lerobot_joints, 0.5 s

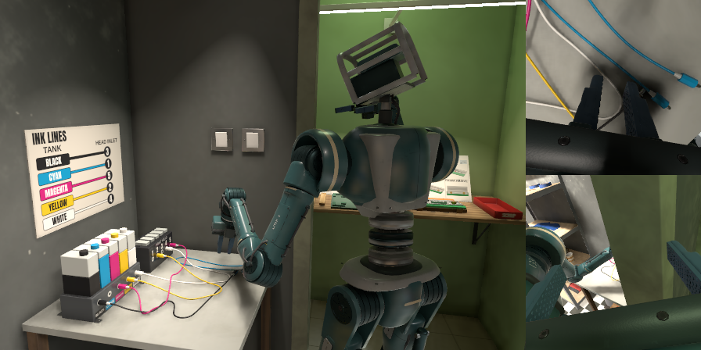R joints 59 36 -4 114 -58 81 -13, 355 -125 564, -2 99 -14, 100 2 0, 110. L joints -7 28 12 124 26 -103 -9, 365 373 85, 27 9 -96, -22 -96 -15, 24. Torso joints 491. Base. Camera -764 759 570, 89 -42 -18, -43 -90 1
{"right_j1.pos": 59.5, "right_j2.pos": 35.7, "right_j3.pos": -4.5, "right_j4.pos": 113.9, "right_j5.pos": -58.5, "right_j6.pos": 81.2, "right_j7.pos": -13.1, "right_grip.pos": 100, "left_j1.pos": -6.5, "left_j2.pos": 28.3, "left_j3.pos": 12.0, "left_j4.pos": 124.2, "left_j5.pos": 26.4, "left_j6.pos": -103.5, "left_j7.pos": -9.2, "left_grip.pos": 21, "t1.pos": 491.4, "forward.pos": 0.0, "left.pos": 0.0, "turn_left.pos": 0.0}

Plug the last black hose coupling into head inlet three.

{"right_j1.pos": 59.5, "right_j2.pos": 35.8, "right_j3.pos": -4.5, "right_j4.pos": 113.9, "right_j5.pos": -58.5, "right_j6.pos": 81.2, "right_j7.pos": -13.1, "right_grip.pos": 100, "left_j1.pos": -18.6, "left_j2.pos": 33.5, "left_j3.pos": 10.6, "left_j4.pos": 133.1, "left_j5.pos": 31.5, "left_j6.pos": -98.9, "left_j7.pos": -23.7, "left_grip.pos": 21, "t1.pos": 491.4, "forward.pos": 0.0, "left.pos": 0.0, "turn_left.pos": 0.0}
